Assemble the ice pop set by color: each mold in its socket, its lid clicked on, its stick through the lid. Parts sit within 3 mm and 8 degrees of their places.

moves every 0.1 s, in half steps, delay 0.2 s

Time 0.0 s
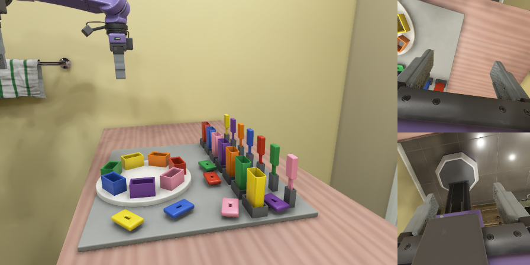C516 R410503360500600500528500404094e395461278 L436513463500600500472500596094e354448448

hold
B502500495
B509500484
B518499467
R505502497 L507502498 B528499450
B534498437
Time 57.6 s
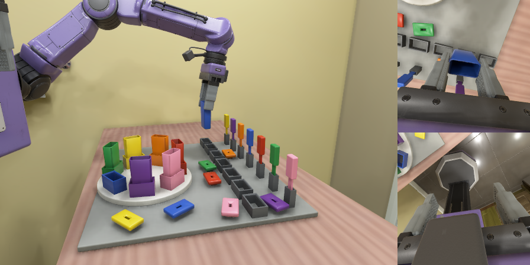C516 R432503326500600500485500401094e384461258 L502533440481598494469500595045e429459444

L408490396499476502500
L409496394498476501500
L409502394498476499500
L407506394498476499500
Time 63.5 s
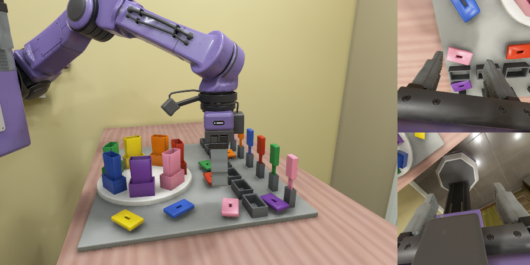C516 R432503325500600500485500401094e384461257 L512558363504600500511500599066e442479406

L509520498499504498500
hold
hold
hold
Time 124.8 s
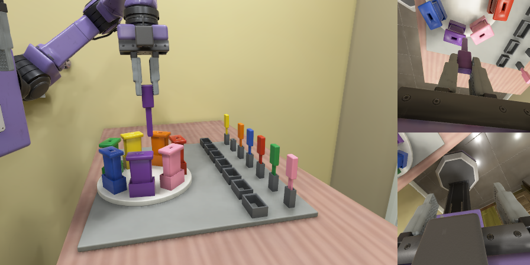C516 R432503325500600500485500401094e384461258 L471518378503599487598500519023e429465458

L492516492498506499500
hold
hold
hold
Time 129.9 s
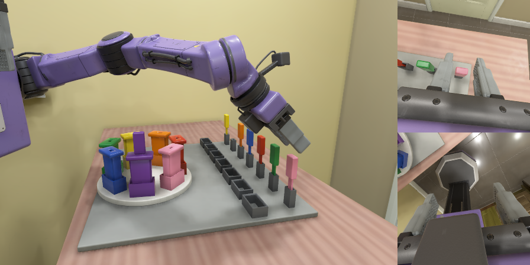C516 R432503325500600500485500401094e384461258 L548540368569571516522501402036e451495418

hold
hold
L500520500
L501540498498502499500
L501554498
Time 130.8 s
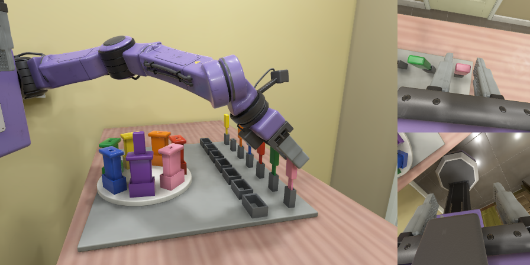C516 R432503325500600500485500401094e384461258 L548550368569571515521500402036e451498418

hold
hold
L499500502500500500476
hold
hold
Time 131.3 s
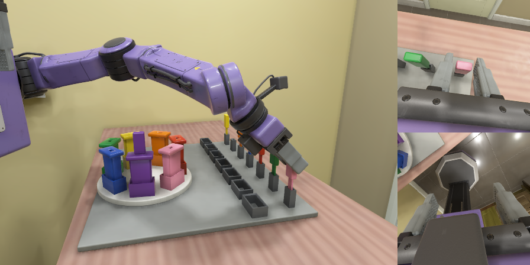C516 R432503325500600500485500401094e384461258 L548551368569571515521500402036e451499418

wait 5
L498498499
hold
hold
hold
L498478499e501498502
L498454499e499488504
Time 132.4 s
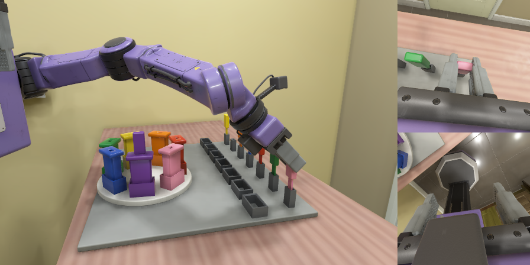C516 R432503325500600500485500401094e384461258 L548551368569570515521500402023e451498418

L500422500e495474503
L495402503e492460506
L475396508500508500500e491446539
L448406515500520500500e489436580
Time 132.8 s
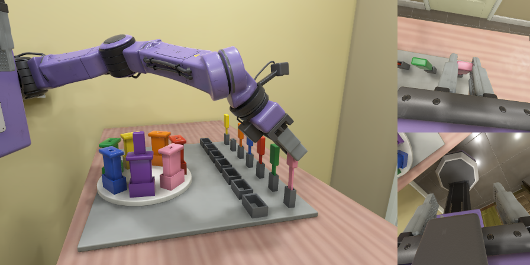C516 R432503325500600500485500401094e384461258 L548540368569571515521500402023e451495419

L417430523500530500500e481438621
L395452529499538502500e472450640
L381468532499542502500e463464643
L377478533501544504500e456480637
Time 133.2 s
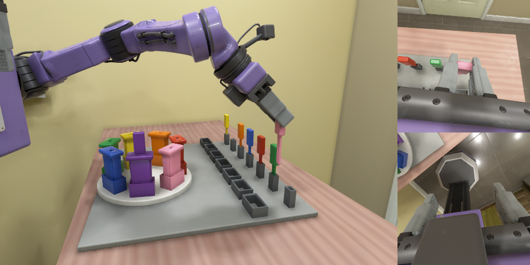C516 R432503325500600500485500401094e384461257 L537526371571570505507500400023e448485436

L376482530501544504500e450492629
L376482530501544504500e447502618
L376482530501544504500e442512613
L375482532501542504500e438518605
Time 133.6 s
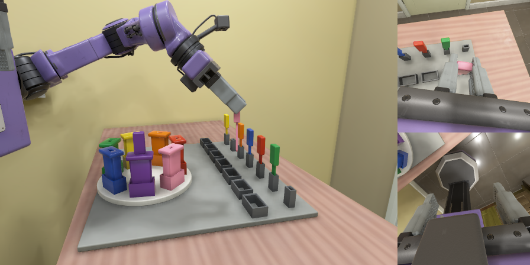C516 R432503325500600500485500401094e384461257 L516522376569571487481500402023e440482459

L378484531501542502500e436524597
L384490529501540502500e437528586
L404504524501532502500
L429514518501520502500
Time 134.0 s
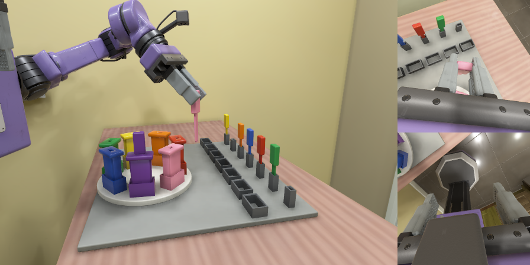C516 R432503325500600500485500401094e384461258 L495519382563571470458500409023e429485476

L460516510499510502500
L482512504499504502500
hold
hold
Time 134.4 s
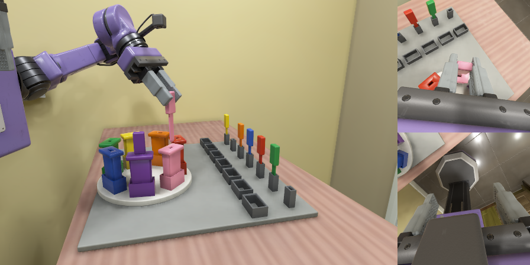C516 R432503325500600500485500401094e384461258 L486521384560572465449500414023e424489482

hold
L500510500
L500520500
L500538500
L500550500
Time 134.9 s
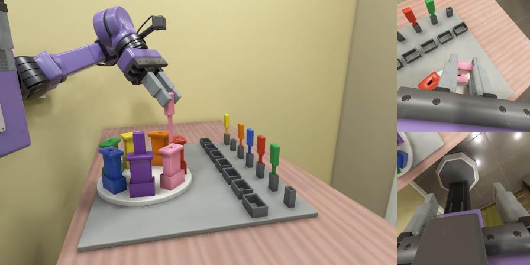C516 R432503325500600500485500401094e384461258 L486522384560572465449500414023e424489482

L500566500
L498574499
L498568499
L500554500e508524502
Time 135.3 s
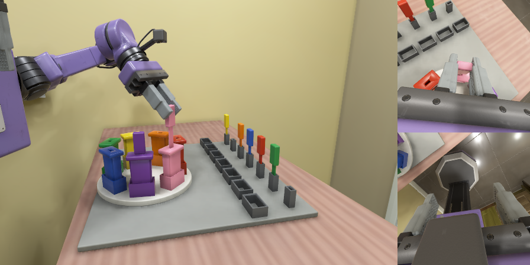C516 R432503325500600500485500401094e384461258 L486531384560572465449500414023e425492482

L500532500
hold
hold
hold
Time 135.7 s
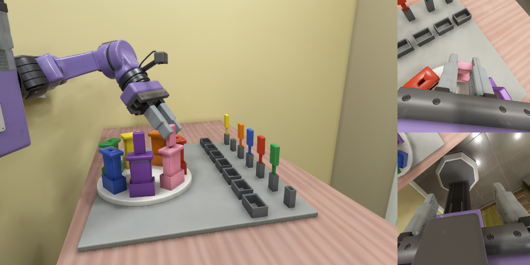C516 R432503325500600500485500401094e384461257 L486540384560572465449500414023e426495483

L500500500499500502510
hold
hold
hold
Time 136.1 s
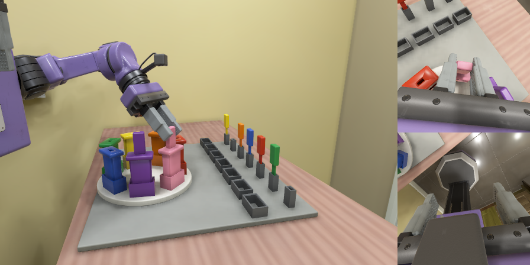C516 R432503325500600500485500401094e384461257 L486540384559572465449499414033e426495483

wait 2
L500478500
L502454501502498501500
L513424506503490505500
L530412512506478510500
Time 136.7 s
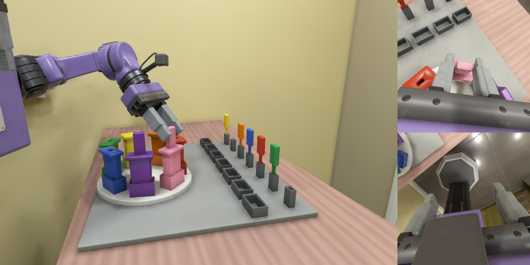C516 R432503325500600500485500401094e384461257 L486538384559573465449499414033e426494483

L560424523506468514500
L589450531508462517503e533458447
L608484536507460521500e541472443
L616508538507458521500e546482436
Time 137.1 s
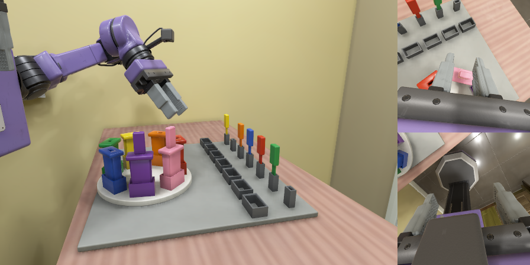C516 R432503325500600500485500401094e384461258 L492525387559577474461499408033e428486477

L616526538507458521500e549492433
L612536537505458520500
L610542536503458519500
L610544536501458521500
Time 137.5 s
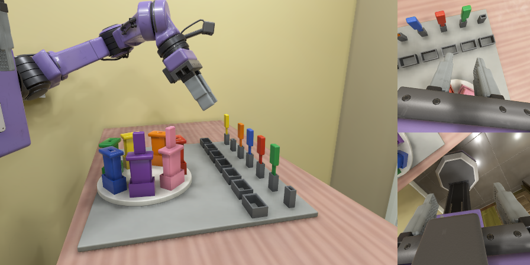C516 R432503325500600500485500401094e384461258 L512526393552585491484500401036e437484465

L608546536501458519500
L601548534499462518500
L580550526498470514500
L557546518498478508500
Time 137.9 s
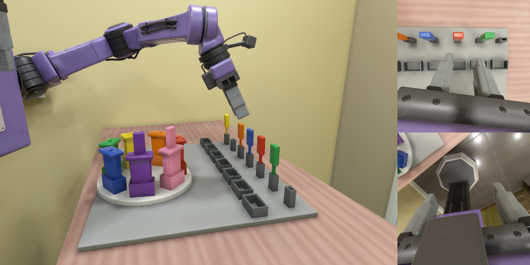C516 R432503325500600500485500401094e384461258 L530533399541591504509500400036e445486450

L532534511
L513518506500496500500
L503506503
hold
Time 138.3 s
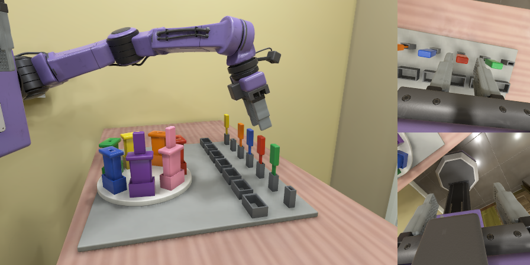C516 R432503325500600500485500401094e384461258 L540540402536593507521500402036e449490442

hold
L500520500e505514504
L500542500
L500556500
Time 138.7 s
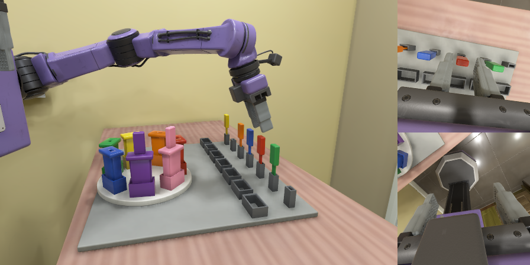C516 R432503325500600500485500401094e384461258 L540541402536593507521500402036e449491442

L502554501
L502538501
L500522500
hold
